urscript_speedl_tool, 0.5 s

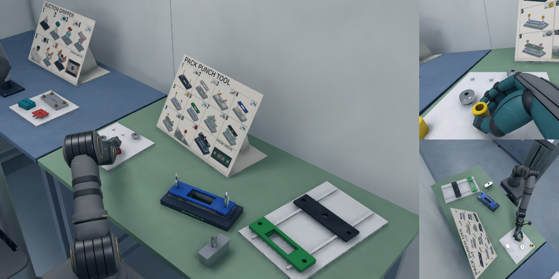R -385 987 1417, -60 57 57, 69 0 73, 17, tips 13 23 104, 20 53 106, 5 52 105. Base. Camera 1013, 0 56 83, 100 1 0

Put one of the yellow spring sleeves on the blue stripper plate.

speedl(in_tool([0.028, 0.052, -0.082, -0.08, -0.24, 0.13]), a=5)
rq_move(247)
set_thumb([0.000, 0.000, 0.000])
set_index([0.000, 0.000, 0.000])
set_middle([0.000, 0.000, 0.000])
set_base([0.000, 0.000, 0.000])
